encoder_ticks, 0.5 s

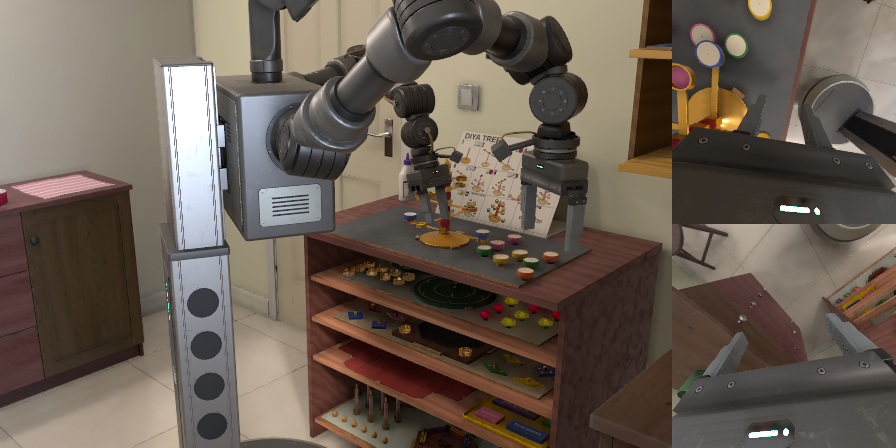R joints -12 127 11 118 -67 30 132, 382 -495 270, 0 0 -100, 0 100 0, 110. L joints 103 30 -110 118 -57 -3 -67, 486 125 116, 13 -27 -95, -90 -44 0, 47. Torso joints 631. Base. Camera -263 -1435 619, 29 91 -29, 95 -30 -2
1910,3498,2171,3395,1283,2385,3552,110,3223,2386,798,3392,1400,2019,1287,47,631,0,0,2048

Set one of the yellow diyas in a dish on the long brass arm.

1908,3497,2171,3396,1284,2382,3553,110,3160,2244,783,3027,1465,2158,1015,47,633,0,0,2048
